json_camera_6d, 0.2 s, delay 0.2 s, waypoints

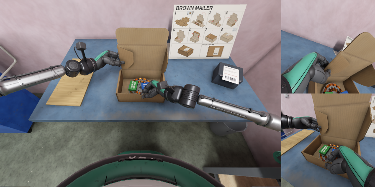R 14 11 529, -64 47 60, -8 -82 56, 0, tips 14 45 123, 17 56 125, 4 56 125, -13 56 120, -28 54 108. L -86 -156 549, 92 17 36, 6 82 -56, 0, tips 14 -45 119, 20 -59 123, 4 -61 123, -12 -64 122, -28 -62 109. Base. Head 0 52. Camera 1334, 0 -55 -83
{"right": {"position": [0.014, 0.011, 0.529], "rotation": [-0.760, -0.314, -0.569, -0.080, -0.823, 0.562], "gripper": 0.000, "thumb": [0.014, 0.045, 0.123], "index": [0.017, 0.056, 0.125], "middle": [0.004, 0.056, 0.125], "ring": [-0.013, 0.056, 0.120], "little": [-0.028, 0.054, 0.108]}, "left": {"position": [-0.086, -0.156, 0.549], "rotation": [0.389, -0.539, -0.747, 0.064, 0.825, -0.562], "gripper": 0.000, "thumb": [0.014, -0.045, 0.119], "index": [0.020, -0.059, 0.123], "middle": [0.004, -0.061, 0.123], "ring": [-0.012, -0.064, 0.122], "little": [-0.028, -0.062, 0.109]}, "base": [0.000, 0.000, 0.000], "head": [0.000, 0.906]}

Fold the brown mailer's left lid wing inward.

{"right": {"position": [0.013, 0.012, 0.527], "rotation": [-0.750, -0.318, -0.580, -0.082, -0.825, 0.559], "gripper": 0.001, "thumb": [0.019, 0.075, 0.107], "index": [0.020, 0.037, 0.116], "middle": [0.004, 0.049, 0.122], "ring": [-0.012, 0.054, 0.120], "little": [-0.028, 0.053, 0.108]}, "left": {"position": [-0.107, -0.146, 0.542], "rotation": [0.393, -0.542, -0.743, 0.065, 0.822, -0.565], "gripper": 0.000, "thumb": [0.014, -0.045, 0.118], "index": [0.020, -0.059, 0.122], "middle": [0.004, -0.061, 0.122], "ring": [-0.012, -0.065, 0.122], "little": [-0.028, -0.066, 0.109]}, "base": [0.000, 0.000, 0.000], "head": [0.000, 0.905]}
